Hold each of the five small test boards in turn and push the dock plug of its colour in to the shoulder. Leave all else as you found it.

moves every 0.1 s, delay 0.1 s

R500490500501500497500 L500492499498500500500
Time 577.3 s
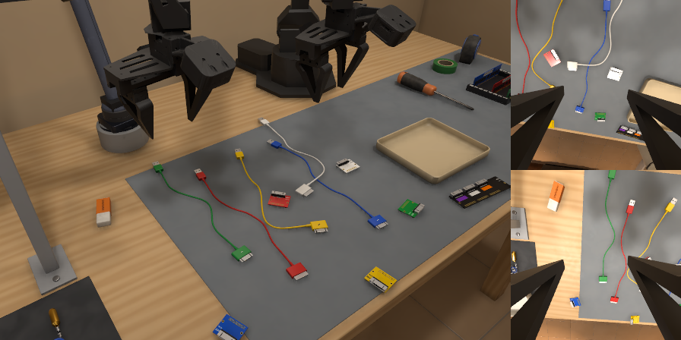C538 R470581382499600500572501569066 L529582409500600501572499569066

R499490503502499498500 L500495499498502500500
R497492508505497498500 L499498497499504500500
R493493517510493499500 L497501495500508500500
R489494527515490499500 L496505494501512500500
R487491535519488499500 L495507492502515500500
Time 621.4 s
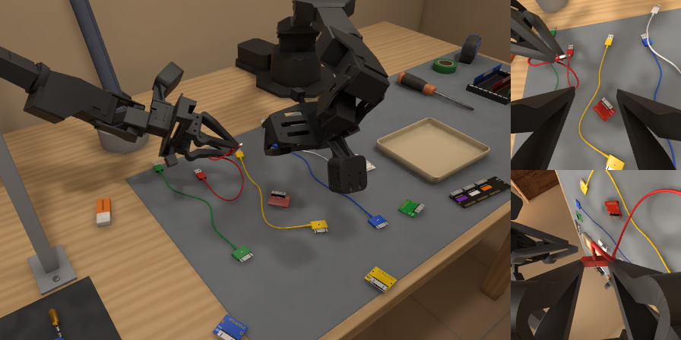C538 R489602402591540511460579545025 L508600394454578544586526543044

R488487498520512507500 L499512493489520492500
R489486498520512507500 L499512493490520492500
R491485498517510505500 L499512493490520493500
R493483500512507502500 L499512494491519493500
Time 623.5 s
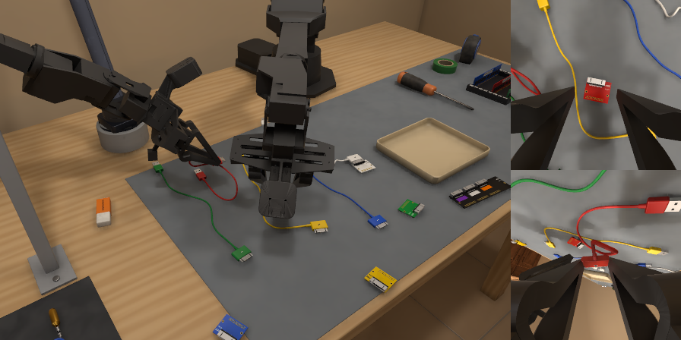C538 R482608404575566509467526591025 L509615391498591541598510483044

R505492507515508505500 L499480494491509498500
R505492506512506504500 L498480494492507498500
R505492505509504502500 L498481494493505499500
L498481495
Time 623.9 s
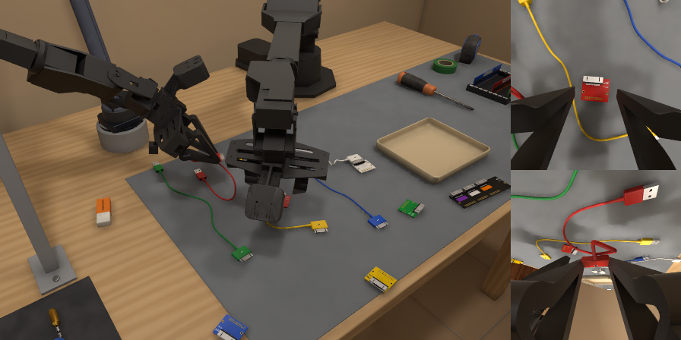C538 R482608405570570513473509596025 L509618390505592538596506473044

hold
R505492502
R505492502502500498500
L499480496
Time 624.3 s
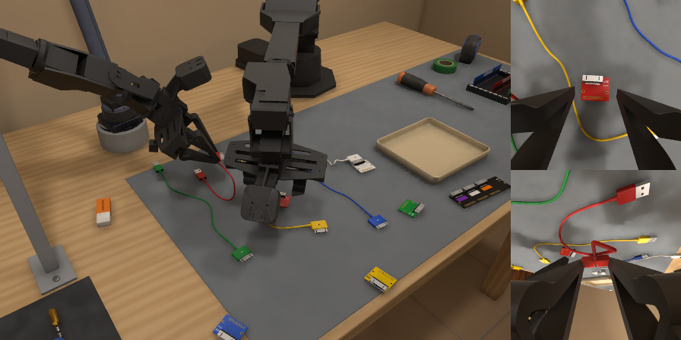C538 R482608406569571514475505597025 L509618390507592538595505471044

L499491497497500500500
L499502499499500499500
L499507499
L499512499
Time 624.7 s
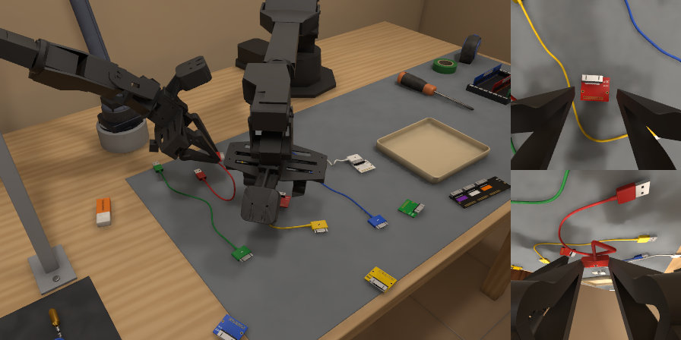C538 R483608406569571514475505597025 L509619390507593537595505471044

L498514500
L498512500499499500500
L498508500
L499504499
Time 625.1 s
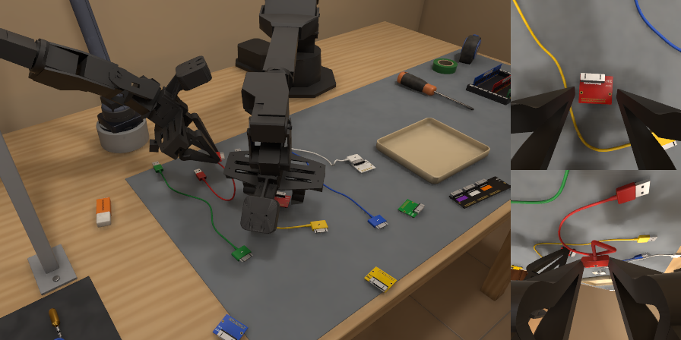C538 R483608406569571514475505597025 L509623390507592537596504471044

hold
hold
L499501499499500500460
L499501499499500500460
L500501498499500500460
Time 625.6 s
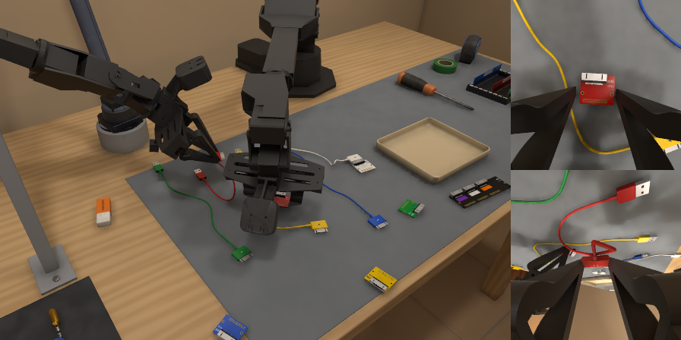C538 R483608406569571515475505597025 L508624391507592538595505471037

hold
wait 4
R506485502502501498500 L502479500497498500500
R508479503 L502459502496496501500
R516480506 L506446509495489501500
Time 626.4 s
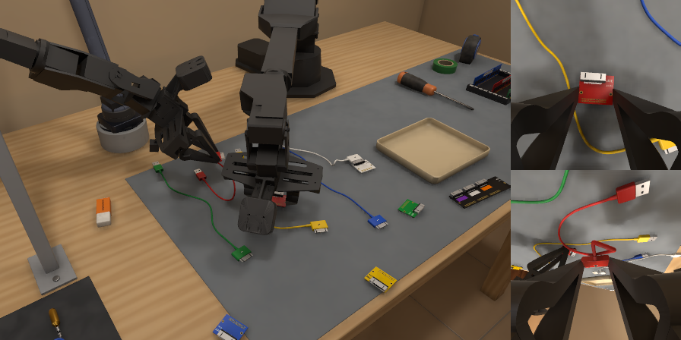C538 R483608406569571515475505597025 L508624391507592538595505470034

R523486509502502498500 L510436514494483501500
R529496512503502499500 L514438518494477501500
R531506513 L515448521494475501500
R532510513503501499500 L514457522495474501500
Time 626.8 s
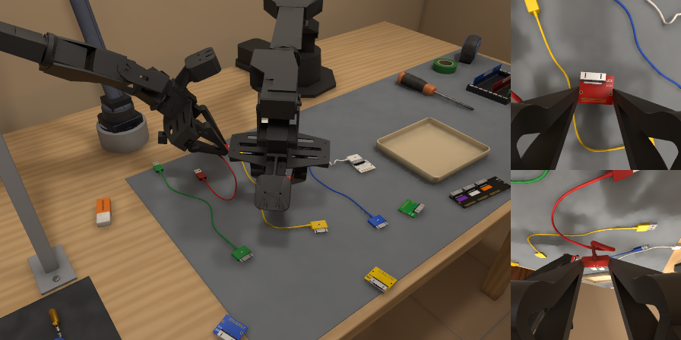C538 R487605408570570515476504597025 L510615395502592539599505485034

R532513511 L513463521495474501500
R531515510503500498500 L512467520495474501500
R530516509 L511470519495473501500
R527515508 L510472517495473501500
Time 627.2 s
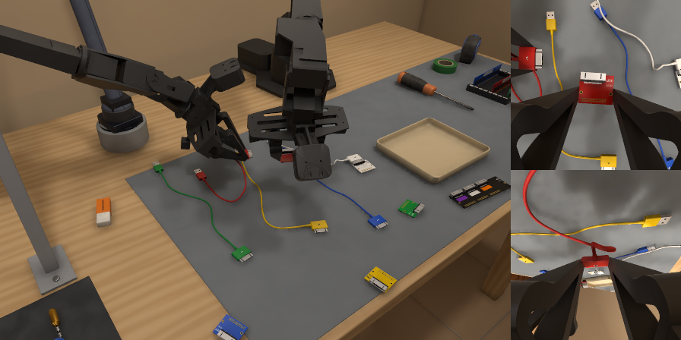C538 R496611411569571515477502597025 L514609403491592538599504513034

R524514507 L509474516496473501500
R521511506 L509476514496474501500
R518507505 L508478513496474501500
R514502504 L507480512495474500500
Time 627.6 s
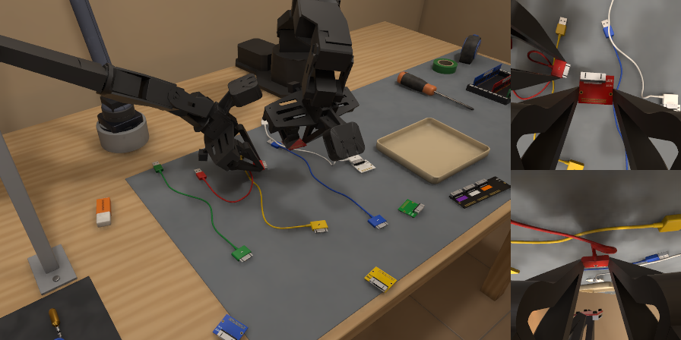C538 R502619413569571516477501597025 L517606409481592535591504541034

R512498503 L506481511495474500500
L504483510496474500500
L504484508496473500500
L503486506496473500500
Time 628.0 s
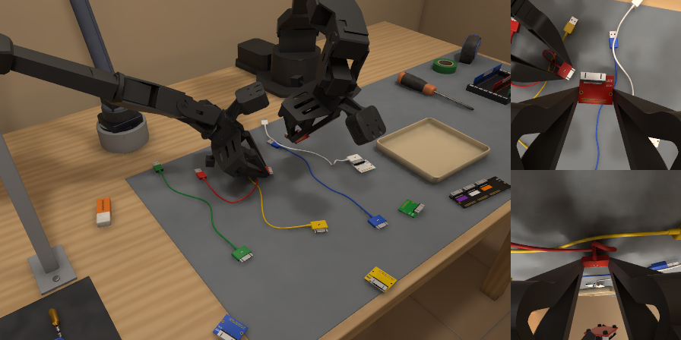C538 R504622414569571516477501597025 L518605413472592529576503565034

R506490502 L502487505496473500500
L500489504496474501500
L499490502496474501500
L499492501495474500500
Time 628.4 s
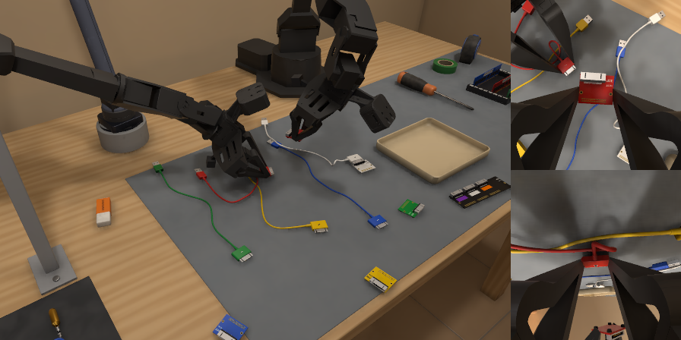C538 R504622414569571516477501597025 L519606415466591522558502582034

L498494499496473500500
L497496497496473500500
L495497495496473500500
L494500494496474500500
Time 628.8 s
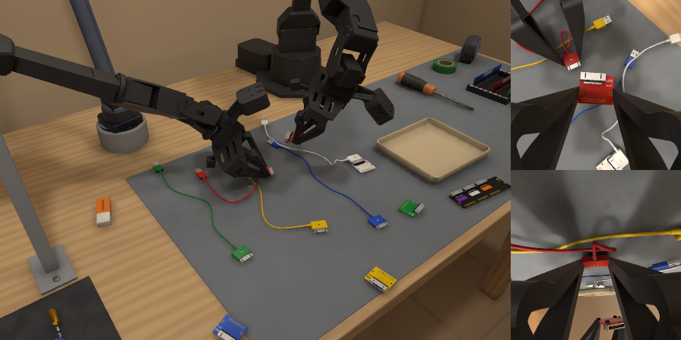C538 R504622414569571516477501597025 L518608416461591511529501596034

L492503493496475500500
L491513494498476500500
L490521494500478500500
L492525494500482500500
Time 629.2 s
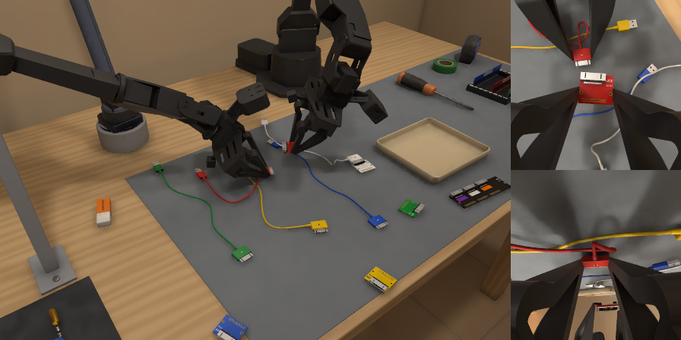C538 R504622414569571516477501597025 L516613415459591501501500600034

L493527495500486500500
L495525497
L496518498
hold
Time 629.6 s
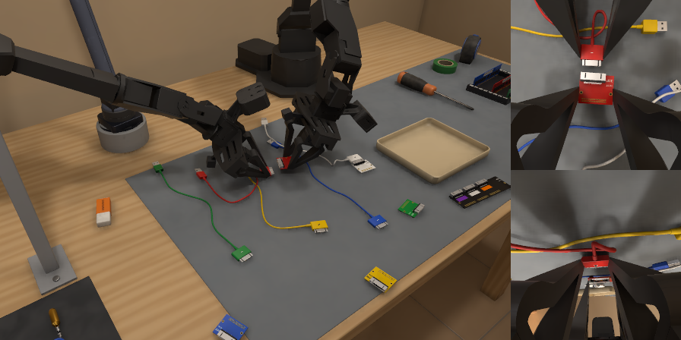C538 R504622414569571516477501597025 L514621414460591494484499599034

L498505499499499500500
hold
hold
R506490504 L500496498498500500500
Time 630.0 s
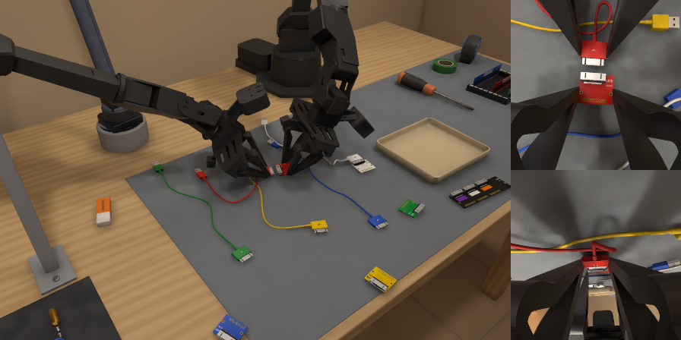C538 R504622414569571516477501597025 L514624413460591493483500599034

R507491505 L501492497
R508490504 L501491496497500499500
R509490502501501498500
R509489501 L500491496
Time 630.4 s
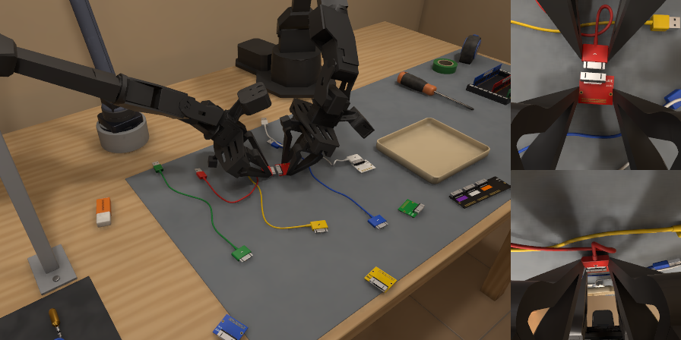C538 R505622414569570516477501597025 L514624413460591493483500599034

R509489500 L499491496
hold
hold
L499491496497500500500
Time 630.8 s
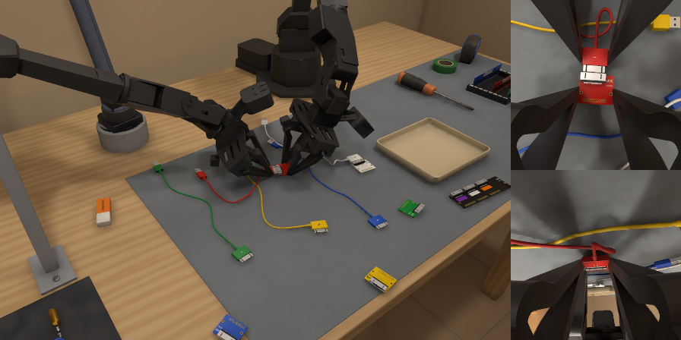C538 R506622414569571516477501597025 L514624413460591493483500599034

hold
R506490500501500497500
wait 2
R509488497502501497500 L494491497498501500500
R511487493 L489491498498503501500
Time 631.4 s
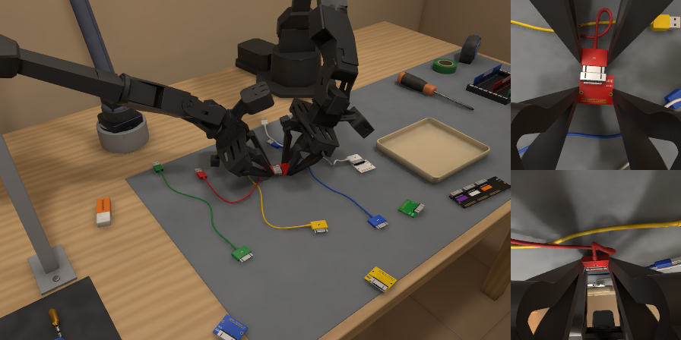C538 R506622414569570516477501597025 L514624413460591493483500599034

R513486490502502497500 L485490499498504501500
R516485487 L481490500498505501500
R518484485502503496500 L477490501498506502500
R520483483 L473490502498507502500
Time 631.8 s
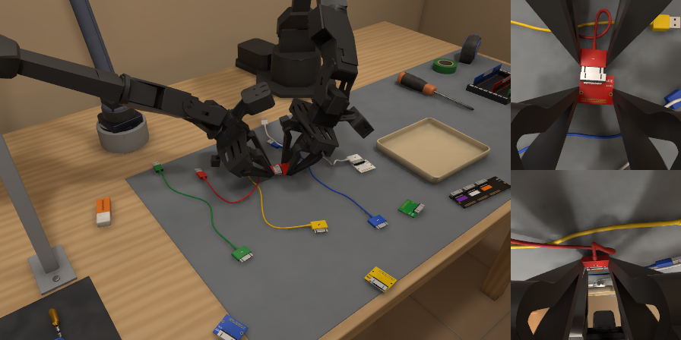C538 R506622414569571516477500597025 L514624413460592493483500599034

R520482485502503495500 L471489502
R520482487 L471489501
R520481489502502494500
R519481490
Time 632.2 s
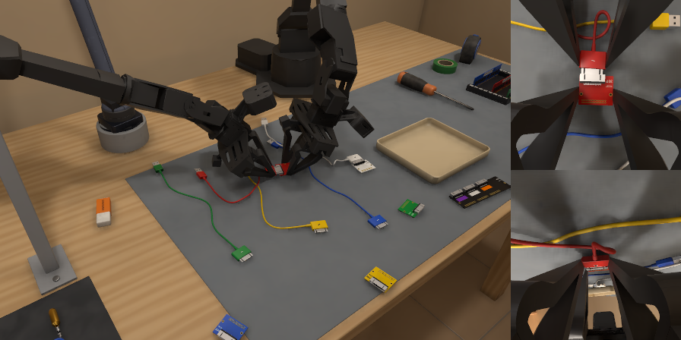C538 R507622414569571516477500597025 L514624414461592494484500599034

hold
R517481491 L473489500
R513484494500501495500 L483490498497503502500
R509487499500500496500 L495490496497500502500
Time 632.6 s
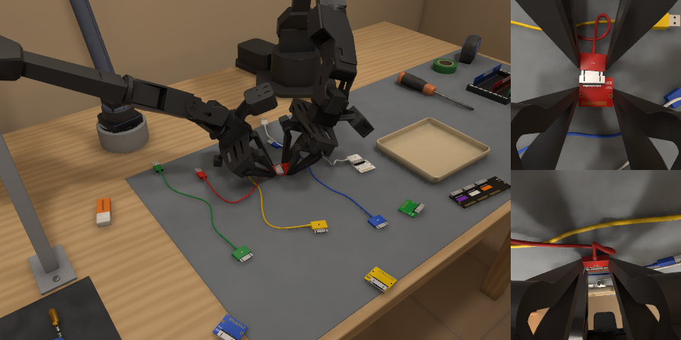C538 R507622414569571516478499598025 L514624414461592494484500599034

R507488500499499497500 L500491495497499501500
R506489501 L504491495497498501500
R505490502 L504492495
R504490502
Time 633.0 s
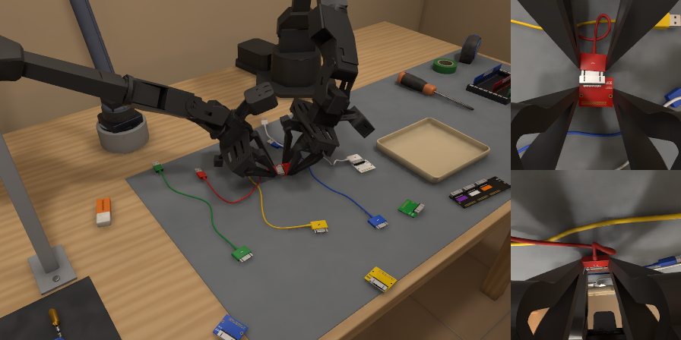C538 R508622414569570516478500598025 L514624413461592493483500599034

hold
hold
R504477501502497497500 L499492496
R505465499503495496500 L498492496
R505463498503494496500
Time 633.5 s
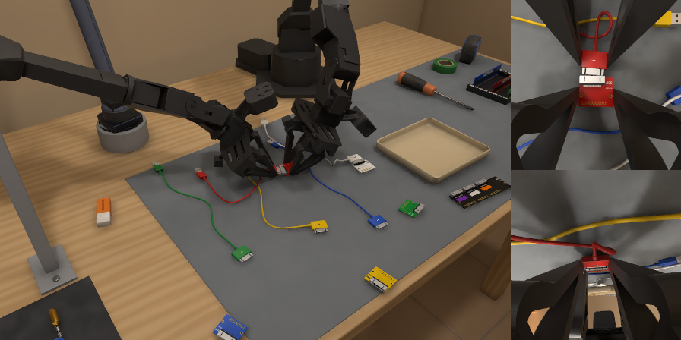C538 R508622414569570516477501597025 L515624413461592493483500598034

R505462498
R505462500504498495500 L498492496
hold
hold
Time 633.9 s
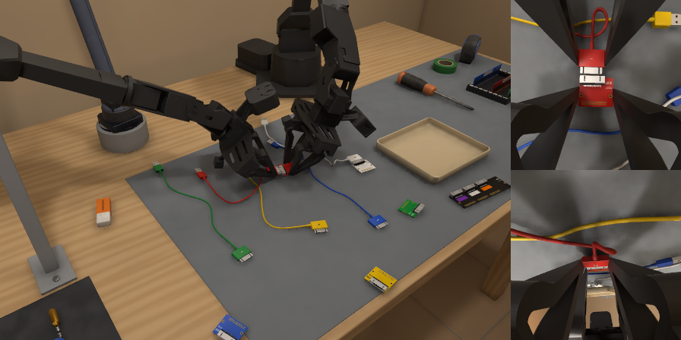C538 R508622413567571519472501596025 L515623413461592493482500598034

hold
R503474502503500495500
R502481502502499496500
R502482501503499495500 L498492497
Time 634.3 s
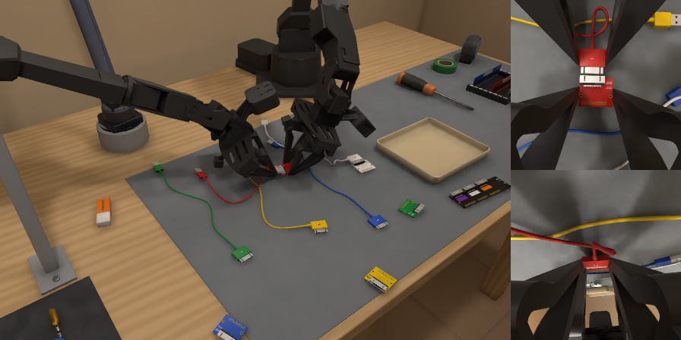C538 R507622413567571520471500596025 L515623413461592493482500598034

R504481500 L497492497
R505480500503500495500
hold
hold
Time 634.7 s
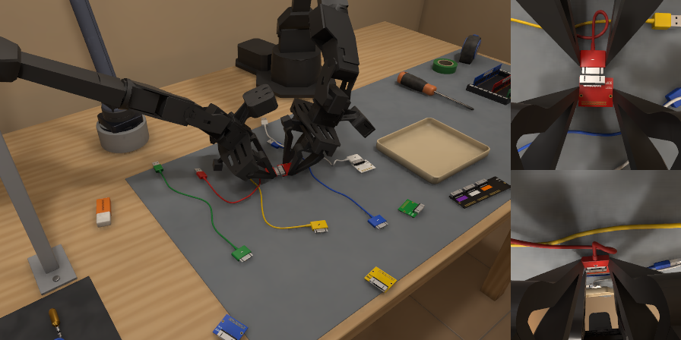C538 R507623413568571521471499596025 L514623413461592493482500598034

R504479500
L498491497
R505476502502500495500 L496491497498501501500
R506474504 L493491497497502501500
R508471504503499494500 L489491497497503501500
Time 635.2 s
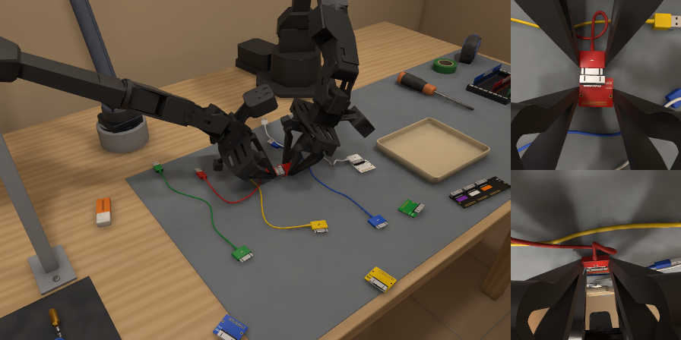C538 R507623413568570521471500596025 L514624413461592493482500598034

R509470505504499493500 L485490497497504501500
R509468507 L483490496
R508468509504499492500 L482490496
R509468506 L482489496
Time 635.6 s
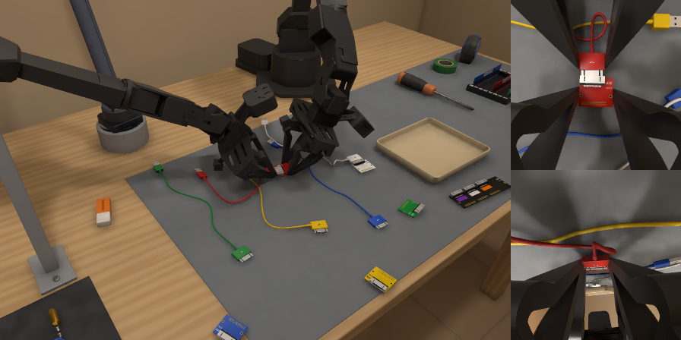C538 R507622414568570522470499595025 L514624413461592493483500599034

R511469503504500493500 L482489497497503502500
R510469501
hold
hold
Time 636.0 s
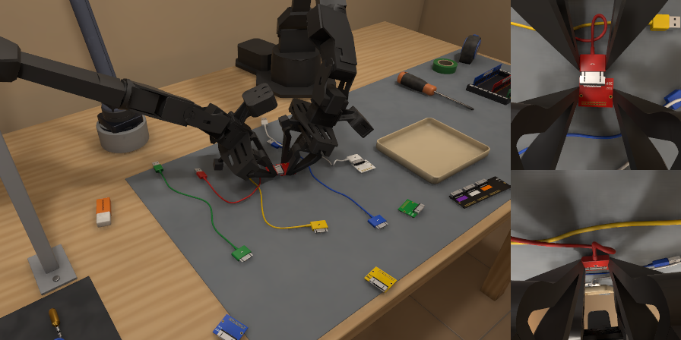C538 R507622414568570522470499595025 L514624413461592493484500599034

R511471500504502493500 L482489497
R512474499505503493500 L480489497498504502500
R513476498 L477489498498505502500
R514479497 L473489499
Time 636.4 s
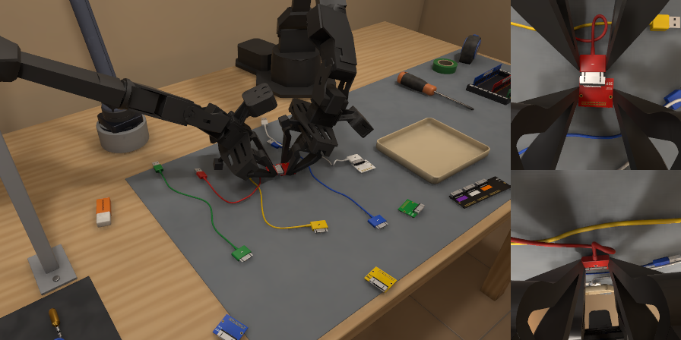C538 R507622414569569522472498596025 L514624413461592493484500599034

R514482496504501493500 L472489499497506503500
R514484496
hold
R512485495 L473489499
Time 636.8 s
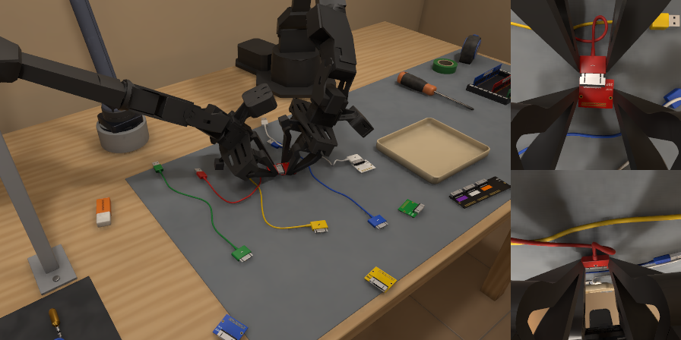C538 R508622414570568522472497596025 L514624414462592494484500599034

R508488497501500496500 L483490498497502503500
R505491499501500498500 L494490496497499502500
R503493500500499498500 L499491496497498502500
R502494501500499499500 L503491495497497502500
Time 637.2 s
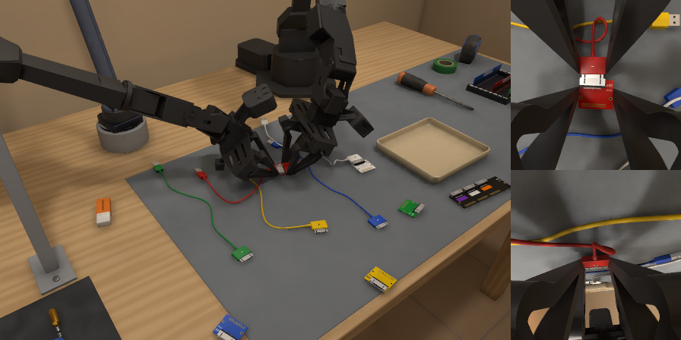C538 R508622415570567523472497596025 L514624414461592494484500599034

hold
hold
hold
R505490499502501497500 L491491497498501501500
